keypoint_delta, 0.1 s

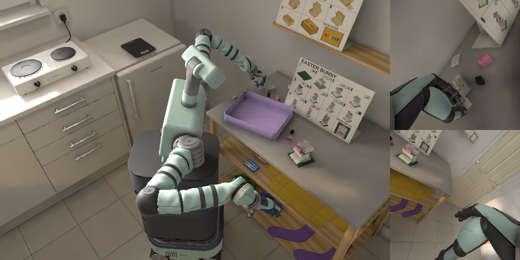R 197 1085 666, 0 100 0, 100 0 8, 81, tips 13 -10 103, 18 89 104, 3 90 105. L 334 1247 1652, 0 100 0, -93 0 -37, 11, tips 13 -24 105, 18 -48 106, 3 -47 106. Base. Camera 1298, -3 70 72, 100 5 0

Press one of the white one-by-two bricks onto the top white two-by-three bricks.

R500500499500501501500501501t500500500i500500500m500500500 L512481453509499503489499495t501488497i499507497m500505498 B500500500
